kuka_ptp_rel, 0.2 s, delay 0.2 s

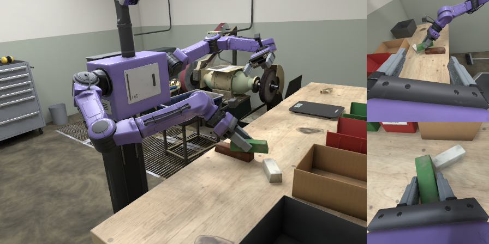R joints 64 26 114 93 13 75 23, 661 -25 71, 72 27 -64, 35 -94 0, 39. L joints 147 72 33 92 19 -75 90, 533 282 260, 24 -93 -29, -90 -10 -43, 94. Torso joints 738. Camera 1071 -793 503, -62 69 -37, 76 65 -7

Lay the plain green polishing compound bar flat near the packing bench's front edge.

R: PTP_REL {A1 -1.72, A2 2.80, A3 0.16, A4 3.37, A5 -2.39, A6 1.61, A7 1.87}
R: GRIP(30.0)
L: PTP_REL {A1 -0.06, A2 -0.02, A3 0.01, A4 -0.06, A5 0.05, A6 -0.04, A7 -0.03}
